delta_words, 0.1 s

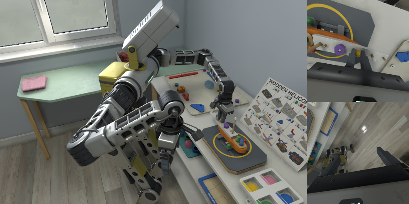R 33 577 524, 0 100 0, -34 0 -94, 110. L 334 812 993, 0 100 2, -35 -2 94, 16. Base. Camera 917, -2 57 82, 100 4 0

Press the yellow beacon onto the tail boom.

R right 1 down 1 away 1 L right 1 down 1 tipnear 1 close 15 B500500500
